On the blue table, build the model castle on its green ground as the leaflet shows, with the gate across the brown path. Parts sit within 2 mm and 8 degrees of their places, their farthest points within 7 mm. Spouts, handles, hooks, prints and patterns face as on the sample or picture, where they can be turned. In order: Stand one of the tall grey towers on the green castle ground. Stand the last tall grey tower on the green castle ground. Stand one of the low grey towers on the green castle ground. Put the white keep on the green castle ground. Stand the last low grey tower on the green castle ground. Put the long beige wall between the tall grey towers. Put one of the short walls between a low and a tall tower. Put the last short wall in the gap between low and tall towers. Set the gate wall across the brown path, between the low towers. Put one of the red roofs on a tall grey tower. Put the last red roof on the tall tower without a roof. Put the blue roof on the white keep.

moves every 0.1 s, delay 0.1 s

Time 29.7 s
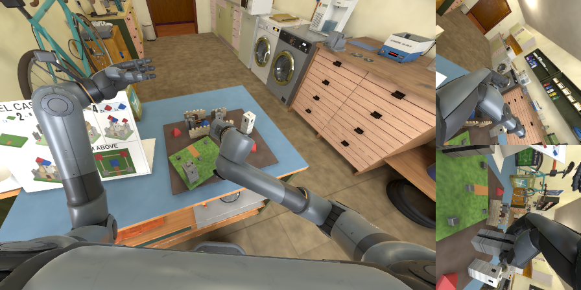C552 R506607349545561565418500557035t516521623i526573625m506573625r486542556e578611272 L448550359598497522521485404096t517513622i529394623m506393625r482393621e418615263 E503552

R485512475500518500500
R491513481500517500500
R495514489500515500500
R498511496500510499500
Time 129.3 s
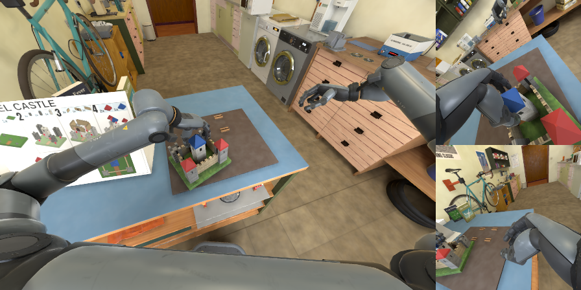C552 R588589374425562476469499595016t517530623i525563624m506563625r487540567e619559275 L480604340500600502421501439062t516492623i527414625m506414624r487460563e388577277 E503552

L485458504t501510500i501490500m500491500
L471467509t500509500
L459480514m500495500
L454493515500500500500
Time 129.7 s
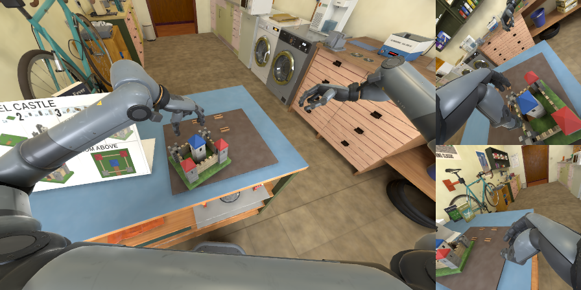C552 R588589374425562476469499595016t517530623i525563624m506563625r487540567e619559275 L471588343500600502421501438079t517501623i528405625m506406625r487460566e384569274 E503552

L456501514
L467506511
L479508507
L490506504
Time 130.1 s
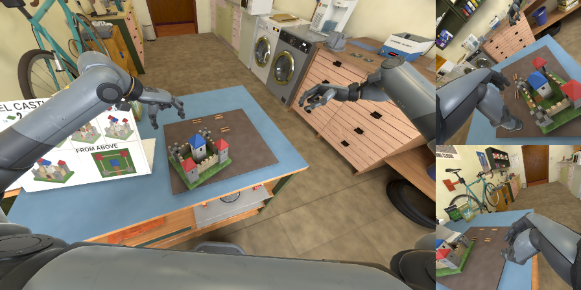C552 R588589374425562476469499595016t517530623i525563624m506563625r487540567e619559275 L454589349500600502421502439081t517502623i528405625m506405625r487460567e381568267 E503552

hold
hold
hold
hold
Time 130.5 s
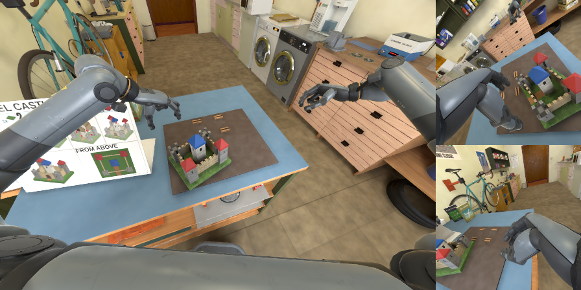C552 R588589374425562476469499595016t517530623i525563624m506563625r487540567e619559275 L452590349500600502421501438081t517502623i528405625m506404625r487460567e380568267 E503552

hold
hold
hold
hold
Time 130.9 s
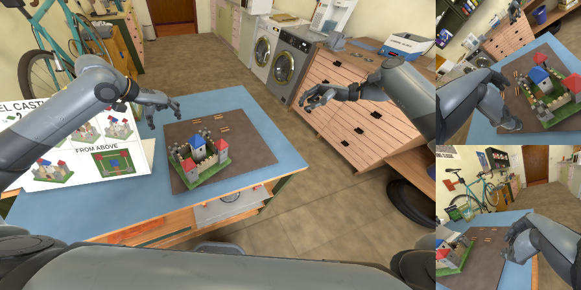C552 R588589374425562476469499595016t517530623i525563624m506563625r487540567e619559275 L453590349500600502421501438081t517502623i528405625m506404625r487460567e380568267 E503552

hold
hold
hold
hold
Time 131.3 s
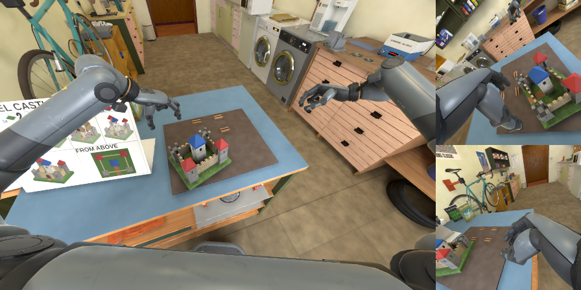C552 R588589374425562476469499595016t517530623i525563624m506563625r487540567e619559275 L453590349500600502421501438081t517502623i528405625m506404625r487460567e380568267 E503552

done
